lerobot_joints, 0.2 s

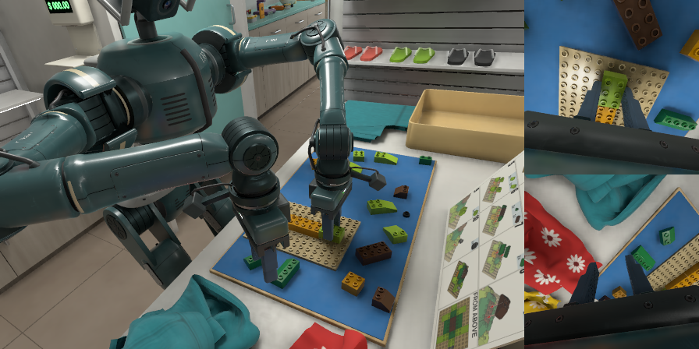R joints 100 55 -98 106 -84 89 -2, 449 -254 143, 1 0 -100, -79 61 0, 40. L joints 101 1 -119 76 -71 65 67, 480 -31 46, 1 0 -100, -1 -100 0, 30. Torso joints 346. Base. Camera 668 -559 543, -47 70 -53, 86 51 -9
{"right_j1.pos": 100.3, "right_j2.pos": 55.0, "right_j3.pos": -97.8, "right_j4.pos": 105.8, "right_j5.pos": -84.4, "right_j6.pos": 88.9, "right_j7.pos": -2.3, "right_grip.pos": 37, "left_j1.pos": 101.2, "left_j2.pos": 1.0, "left_j3.pos": -119.3, "left_j4.pos": 76.0, "left_j5.pos": -70.9, "left_j6.pos": 65.3, "left_j7.pos": 67.5, "left_grip.pos": 28, "t1.pos": 346.4, "forward.pos": 0.0, "left.pos": 0.0, "turn_left.pos": 0.0}

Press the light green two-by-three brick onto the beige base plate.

{"right_j1.pos": 100.3, "right_j2.pos": 55.1, "right_j3.pos": -97.8, "right_j4.pos": 105.9, "right_j5.pos": -84.4, "right_j6.pos": 88.9, "right_j7.pos": -2.2, "right_grip.pos": 37, "left_j1.pos": 101.0, "left_j2.pos": 1.0, "left_j3.pos": -119.4, "left_j4.pos": 76.1, "left_j5.pos": -71.1, "left_j6.pos": 65.0, "left_j7.pos": 67.5, "left_grip.pos": 0, "t1.pos": 346.3, "forward.pos": -0.2, "left.pos": 0.2, "turn_left.pos": 0.0}
